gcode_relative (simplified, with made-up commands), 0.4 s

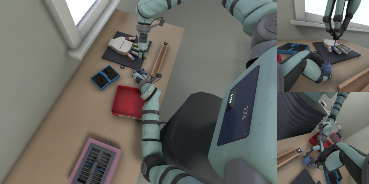R 435 -221 928, 0 0 -100, -31 95 0, 8, tips 13 27 105, 21 47 105, 3 48 105. L 417 -193 823, 2 -78 -63, -100 -4 1, 25, tips 13 -19 104, 19 -56 106, 3 -56 105. Base. Camera 268 227 1513, 15 -40 -90, -90 -44 5

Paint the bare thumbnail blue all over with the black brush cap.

T1 G91 G1 X37.2 Y-44.8 Z0.3 A-0.2 B0.0 C-20.1 S0.0
T1 M100 (thumb) -1.1 -0.1 0.6
T2 G91 G1 X0.0 Y0.0 Z0.0 A0.0 B0.0 C0.0 S10.7
